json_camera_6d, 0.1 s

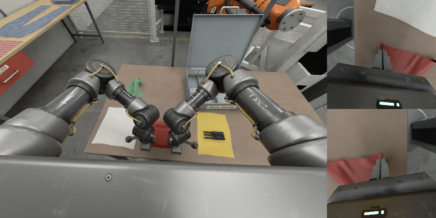R 65 217 642, 0 53 85, -8 84 -53, 2. L -84 205 650, 0 53 85, 8 -84 53, 2. Base. Head 2 58. Camera 1493, 0 -53 -85
{"right": {"position": [0.065, 0.217, 0.642], "rotation": [0.997, 0.072, -0.042, -0.083, 0.843, -0.531], "gripper": 0.002}, "left": {"position": [-0.084, 0.205, 0.650], "rotation": [-0.997, -0.070, 0.045, 0.083, -0.843, 0.531], "gripper": 0.002}, "base": [0.000, 0.000, 0.000], "head": [0.036, 1.013]}

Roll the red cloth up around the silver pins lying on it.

{"right": {"position": [0.065, 0.216, 0.646], "rotation": [0.997, 0.072, -0.042, -0.083, 0.844, -0.530], "gripper": 0.000}, "left": {"position": [-0.084, 0.204, 0.653], "rotation": [-0.997, -0.070, 0.043, 0.082, -0.844, 0.530], "gripper": 0.002}, "base": [0.000, 0.000, 0.000], "head": [0.038, 1.013]}
